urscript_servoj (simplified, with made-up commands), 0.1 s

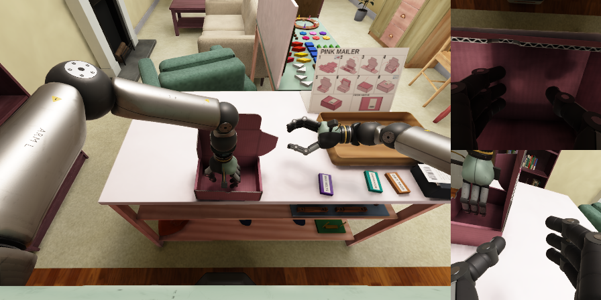R joints 65 62 -90 79 -16 56 118, 596 -238 967, 19 95 -27, 92 -8 38, 50, tips 0 -35 145, 23 32 147, 0 33 147, -23 33 146. L joints 92 7 -116 90 -65 2 81, 494 7 843, 0 1 -100, 3 100 1, 49, tips 0 34 145, 23 -33 147, 0 -33 147, -23 -33 147. Torso joints 763. Base. Head 0 52. Camera 131 -3 1483, 62 0 -79, 0 -100 0
right: servoj([1.1393, 1.0897, -1.5760, 1.3813, -0.2878, 0.9698, 2.0629])
right: rq_move(153)
right: set_thumb([0.000, -0.035, 0.145])
right: set_index([0.023, 0.032, 0.147])
right: set_middle([0.000, 0.033, 0.147])
right: set_ring([-0.023, 0.033, 0.146])
left: servoj([1.6095, 0.1209, -2.0293, 1.5656, -1.1293, 0.0323, 1.4112])
left: rq_move(156)
left: set_thumb([0.000, 0.034, 0.145])
left: set_index([0.023, -0.033, 0.147])
left: set_middle([0.000, -0.033, 0.147])
left: set_ring([-0.023, -0.033, 0.147])
set_torso([0.763])
set_base([0.000, 0.000, 0.0000])
set_head([-0.0002, 0.9015])

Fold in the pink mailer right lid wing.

right: servoj([1.1398, 1.0888, -1.5742, 1.3855, -0.2888, 0.9653, 2.0642])
right: rq_move(152)
right: set_index([0.023, 0.033, 0.147])
right: set_middle([0.000, 0.033, 0.146])
right: set_ring([-0.023, 0.033, 0.147])
left: servoj([1.6085, 0.1260, -2.0307, 1.5685, -1.1277, 0.0302, 1.4087])
left: rq_move(155)
set_base([0.000, 0.000, 0.0003])
set_head([-0.0019, 0.9015])
